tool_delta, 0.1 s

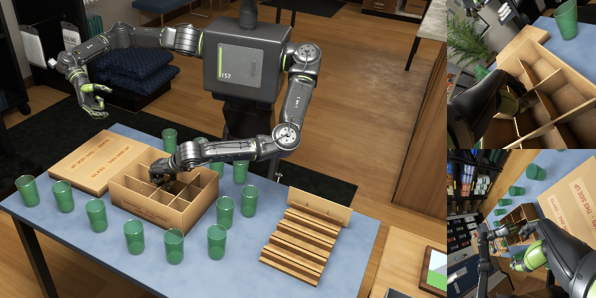R -375 687 1174, 94 0 -34, -19 82 -54, 64, tips 15 7 125, 24 86 125, 6 86 125, -10 40 66, -22 39 59. L -169 901 1007, -8 100 2, 84 8 -54, 16, tips 15 -31 125, 23 -63 125, 6 -62 125, -10 -41 64, -22 -39 58. Base. Camera 981, 2 60 80, 100 -3 0

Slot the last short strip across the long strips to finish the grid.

R500500500500500500501t500500500i500500500m500500500r500500500l500500500 L499499480500500500500t500500500i500499500m500499500r500500501l501500501 B500500500
